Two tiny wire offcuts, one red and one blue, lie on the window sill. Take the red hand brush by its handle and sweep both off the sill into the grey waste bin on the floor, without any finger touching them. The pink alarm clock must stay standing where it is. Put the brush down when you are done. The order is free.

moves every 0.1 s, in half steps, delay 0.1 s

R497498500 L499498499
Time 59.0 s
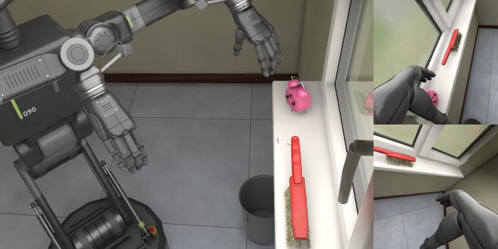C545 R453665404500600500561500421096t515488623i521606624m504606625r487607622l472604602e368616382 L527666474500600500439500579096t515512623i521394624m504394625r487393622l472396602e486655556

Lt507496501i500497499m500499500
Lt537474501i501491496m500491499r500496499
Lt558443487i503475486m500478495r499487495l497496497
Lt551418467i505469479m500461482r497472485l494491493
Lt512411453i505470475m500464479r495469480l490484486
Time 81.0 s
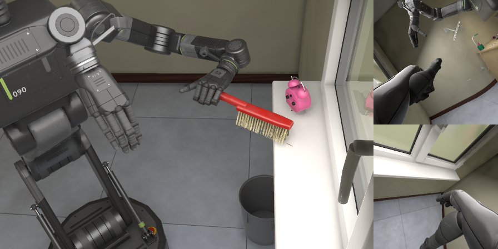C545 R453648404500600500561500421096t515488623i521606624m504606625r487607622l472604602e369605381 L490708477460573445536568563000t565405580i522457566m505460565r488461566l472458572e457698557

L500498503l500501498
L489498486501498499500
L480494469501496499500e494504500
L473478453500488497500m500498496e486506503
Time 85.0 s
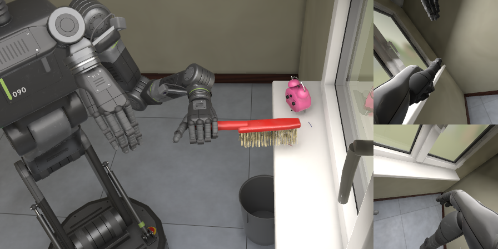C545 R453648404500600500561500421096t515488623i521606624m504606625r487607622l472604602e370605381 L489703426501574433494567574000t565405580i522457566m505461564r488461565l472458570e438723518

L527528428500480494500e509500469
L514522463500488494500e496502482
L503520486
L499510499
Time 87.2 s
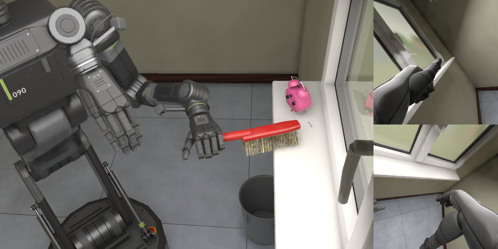C545 R453648404500600500561500421096t515488623i521606624m504606625r487607622l472604602e370605381 L492710427513573433484569571000t565405580i522457566m505461564r488461565l472458570e434723523

L463496678500488497500e397468629
L455496704501488499500
L456496694e391416646
L463492658e418408624
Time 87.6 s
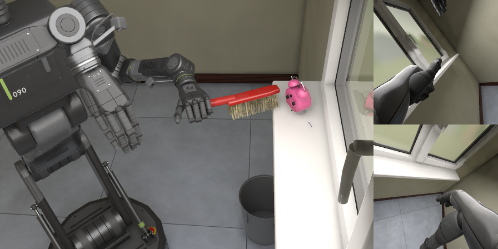C545 R453648404500600500561500421096t515488623i521606624m504606625r487607622l472604602e370605381 L484710468518572434479569569000t565405580i522457566m505461564r488461565l472458569e409713553

L477474596e460432582
L490458544e490462544
L497464508e506484520
Le504494507
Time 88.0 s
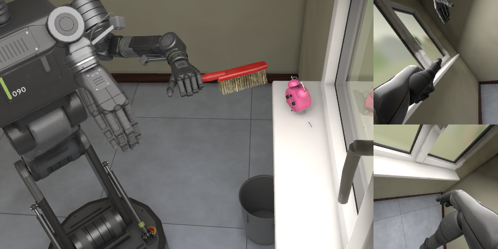C545 R452648404500600500561500421096t515488623i521606624m504606625r487607622l472604602e370605381 L481705481518572433479569569000t565405580i522457566m505461564r488461565l472458569e404704564

hold
hold
hold
hold
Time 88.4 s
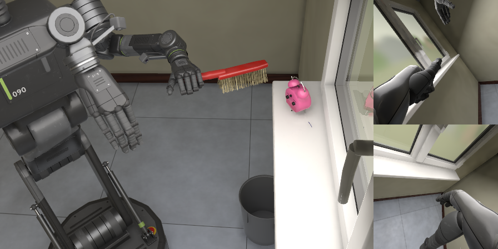C545 R453648404500600500561500421096t515488623i521606624m504606625r487607622l472604602e370605381 L481704481518573433479569569000t565405580i522457566m505461564r488461565l472458569e404703565

hold
L503498497
hold
hold
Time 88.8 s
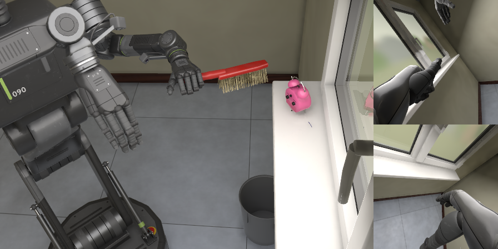C545 R452648404500600500561500421096t515488623i521606624m504606625r487607622l472604602e370605381 L482704481518572433479569569000t565405580i522457566m505461564r488461565l472458569e404703565

hold
L497496469501498496500
L497494435503494497500
L499492394501492499500
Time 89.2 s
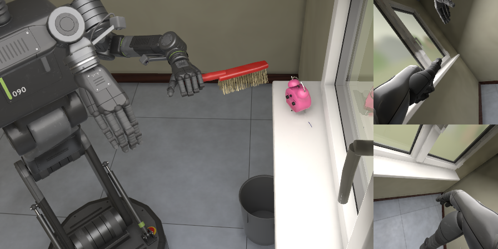C545 R452648404500600500561500421096t515488623i521606624m504606625r487607622l472604602e370605381 L482704477519572434478569569000t565405580i522457566m505461564r488461565l472458569e405704564

L501492368501488499500e561550445
L504492349501486496500e555578391
L510490343501482496500e541588349
L527490343501476496500e534578325
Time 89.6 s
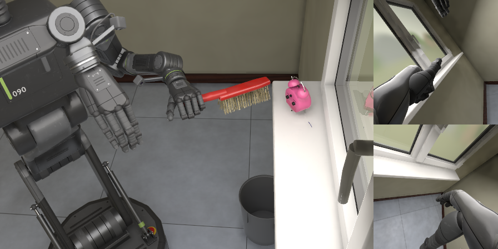C545 R453648404500600500561500421096t515488623i521606624m504606625r487607622l472604602e370605381 L483704451524573436473569567000t565405580i522457566m505461564r488461565l472458569e416713553

L544492346500470497500e533556318
L562492350500466497500e543530333
L576494359501462496500e557510353
L592494374501460493500e565492370
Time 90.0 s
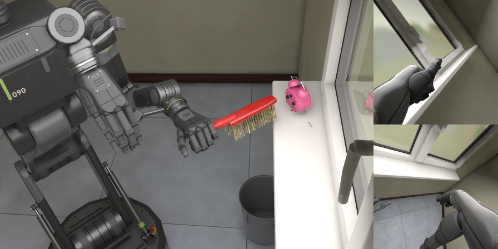C545 R453648404500600500561500421096t515488623i521606624m504606625r487607622l472604602e370605381 L493703421536572441460569560000t565405580i522457566m505461564r488461565l472458569e423725518

L605496387500458494500e565482376
L617498402500458494500e574468390
L632500422500460494500e589458411
L647500444500462492500e605446432
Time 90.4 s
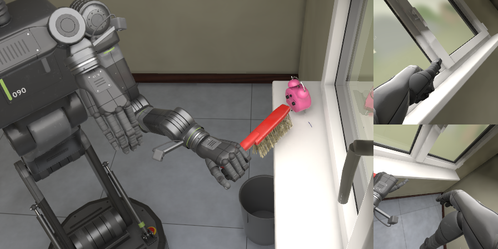C545 R453648404500600500561500421096t515488623i521606624m504606625r487607622l472604602e370605381 L516703399553571454446570546000t565405580i522457566m505461564r488461565l472458569e437722494

L650502472500466492500e608442458
L643502490499470493500e600438470
L619506503500476494500e572448473
L586510510500484494500e541464476
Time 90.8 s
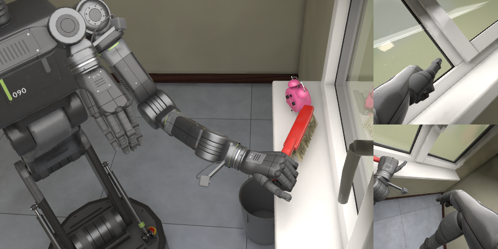C545 R453649404500600500561500421096t515488623i521606624m504606625r487607622l472604602e370605381 L546704394564568465440573532000t565405580i522457566m505461564r488461565l472458569e457711484

L548518517
L521516518501496499500
L506508511
hold
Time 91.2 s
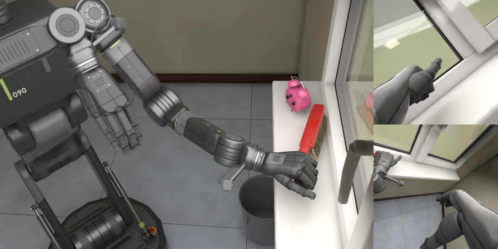C545 R453648404500600500561500421096t515488623i521606624m504606625r487607622l472604602e370605381 L556707397567567468439574528000t565405580i522457566m505461564r488461565l472458569e462707482

hold
hold
hold
L496496501504500501500
L494494503
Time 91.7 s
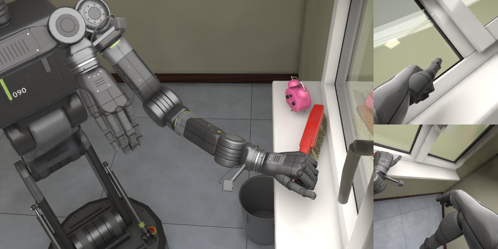C545 R453648404500600500561500421096t515488623i521606624m504606625r487607622l472604602e370605381 L556708397567567468439574528000t565405580i522457566m505461564r488461565l472458569e462707482

L494494503
hold
hold
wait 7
L497504500
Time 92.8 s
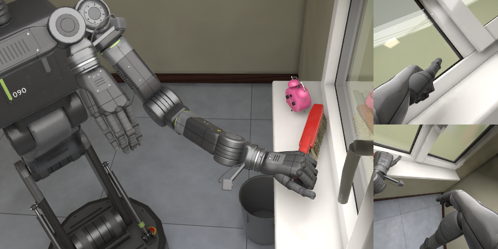C545 R453648404500600500561500421096t515488623i521606624m504606625r487607622l472604602e370605381 L555708397567568469439574529000t565405580i522457566m505461564r488461565l472458569e462707482

L497510500
L496512501
L496508501
hold
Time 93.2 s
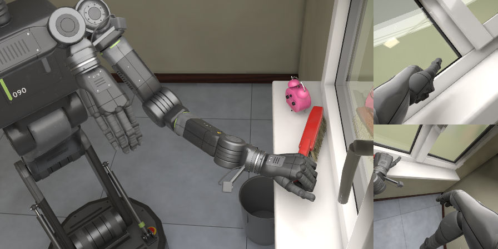C545 R453648404500600500561500421096t515488623i521606624m504606625r487607622l472604602e370605381 L555710397567568469439574529000t565405580i522457566m505461564r488461565l472458569e461707482

hold
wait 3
L497494500
L497492500
L492492500
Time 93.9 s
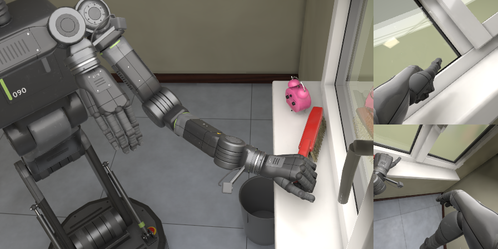C545 R453648404500600500561500421096t515488623i521606624m504606625r487607622l472604602e370605381 L555711397567568469439573529000t565405580i522457566m505461564r488461565l472458569e461708482

L487494499
L483496497
L483496497
L483496497e499504504
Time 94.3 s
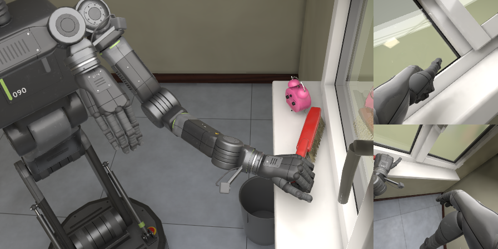C545 R453648404500600500561500421096t515488623i521606624m504606625r487607622l472604602e370605381 L553710397567568469439574529000t565405580i522457566m505461564r488461565l472458569e460708482

L483496497e503502508
L484496499e507500510
L484496499e506498508
L483496497e501500507
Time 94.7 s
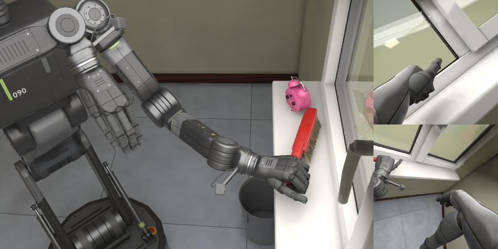C545 R453648404500600500561500421096t515488623i521606624m504606625r487607622l472604602e370605381 L551710396567568469439574529000t565405580i522457566m505461564r488461565l472458569e460709483

L483496497e497502503
L483496497e494502500
L483496497e494502500
L482494496e494502500
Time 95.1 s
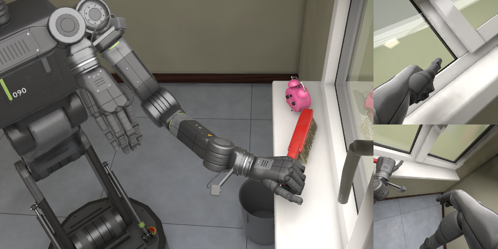C545 R453648404500600500561500421096t515488623i521606624m504606625r487607622l472604602e370605381 L548710396567568469439574529000t565405580i522457566m505461564r488461565l472458569e460710484

L483496497e494504500
Le497502500
hold
hold
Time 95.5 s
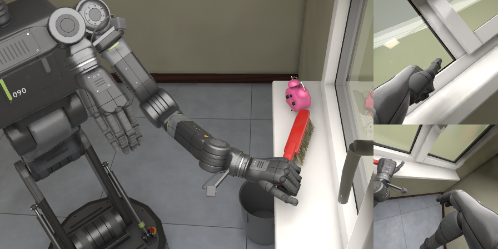C545 R453648404500600500561500421096t515488623i521606624m504606625r487607622l472604602e370605381 L546710395567568469439574529000t565405580i522457566m505461564r488461565l472458569e459710484

hold
hold
hold
hold
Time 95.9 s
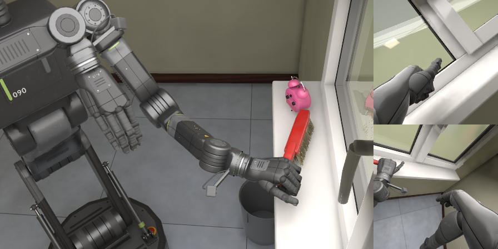C545 R453648404500600500561500421096t515488623i521606624m504606625r487607622l472604602e370605381 L546710395567568469439574529000t565405580i522457566m505461564r488461565l472458569e459710484

L492496500
L486496500
L482496499
L482496499
L482496499e500502506
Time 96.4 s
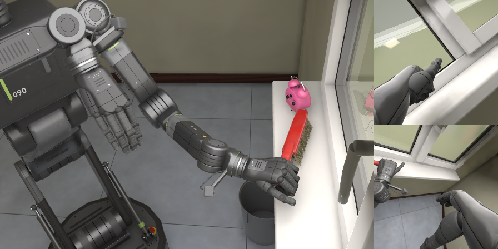C545 R453648404500600500561500421096t515488623i521606624m504606625r487607622l472604602e370605381 L544710395567568469439574529000t565405580i522457566m505461564r488461565l472458569e458711484

L483496500e504500510
L483496500e508498511
L482496501e507498510
L480496500e501502507
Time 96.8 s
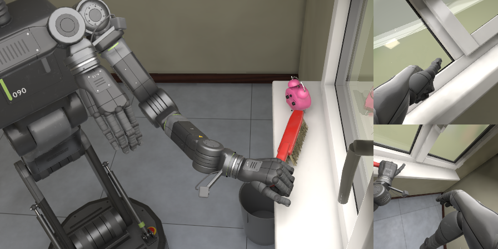C545 R453648404500600500561500421096t515488623i521606624m504606625r487607622l472604602e370605381 L541710395567568469439574529000t565405580i522457566m505461564r488461565l472458569e458711486

L482496499e497502503
L482496499
L483496500
L484496499
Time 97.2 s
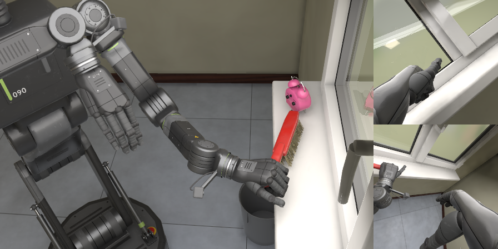C545 R453648404500600500561500421096t515488623i521606624m504606625r487607622l472604602e370605381 L538710395567568469439574529000t565405580i522457566m505461564r488461565l472458569e457712487

L486496500
L487496499
L489496500
hold
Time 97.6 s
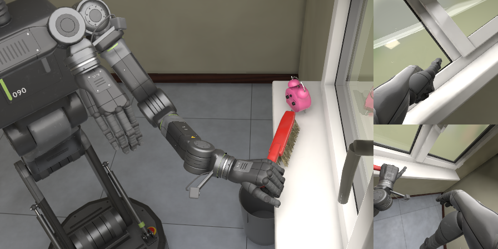C545 R453648404500600500561500421096t515488623i521606624m504606625r487607622l472604602e370605381 L536710394567568469439574529000t565405580i522457566m505461564r488461565l472458569e456713487

hold
hold
hold
hold
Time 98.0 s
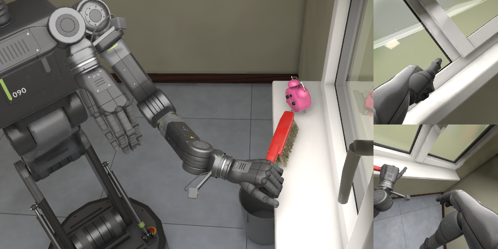C545 R453648404500600500561500421096t515488623i521606624m504606625r487607622l472604602e370605381 L535710394567568469439574529000t565405580i522457566m505461564r488461565l472458569e456713487

L503496497
L506494494503502500500
L497486494504510501500
L480478500503520503500
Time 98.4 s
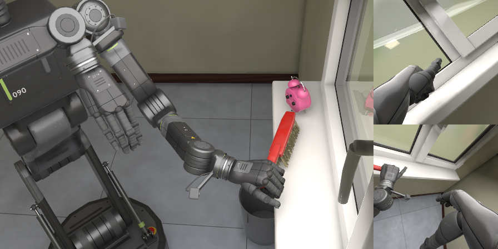C545 R453648404500600500561500421096t515488623i521606624m504606625r487607622l472604602e370605381 L536710394566568468439573529000t565405580i522457566m505461564r488461565l472458569e456712486

L459476510504530504500
L443482520504534504500
L442486524504532504500e530496578
L449490523504528504500e530490569
